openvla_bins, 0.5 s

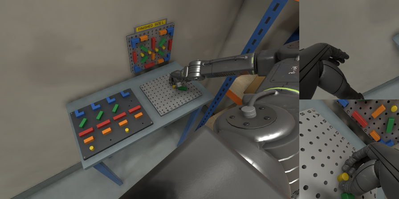R 130 -76 763, 0 58 82, -51 -70 50, 18, tips 11 22 105, 20 53 106, 5 53 105, -8 36 47, -19 35 43. L -426 77 281, 0 60 80, 62 62 -47, 81, tips 13 10 103, 18 -89 104, 3 -90 105, -11 -90 102, -24 -88 86. Base. Head -38 53. Camera 1480, 0 -60 -80

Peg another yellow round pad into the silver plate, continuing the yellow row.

114 128 107 126 116 112 97 129 128 128 128 130 128 128 130 128 128 126 132 129 126 132 128 128 128 128 128 128 255 128 128 128 128 128 128 128 128 128 128 128 128 128 128 128 128 128 128 128 128
